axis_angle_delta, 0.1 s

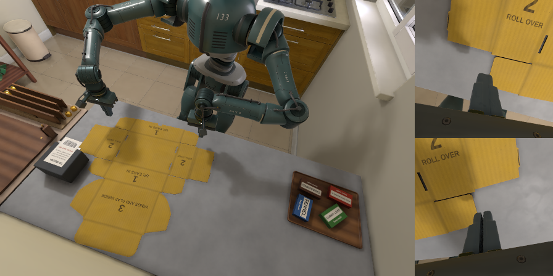R 515 -243 69, 0 -1 -100, 32 -95 1, 2. L 379 158 71, 0 0 -100, 33 -94 0, 0. Base. Camera 804 386 762, -51 -24 -83, -52 85 8

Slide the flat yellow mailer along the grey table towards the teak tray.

right position: 0.1 0.1 -1.2; gripper: 0.0
left position: 0.0 0.0 -1.2
base: 0.0 0.0 0.0
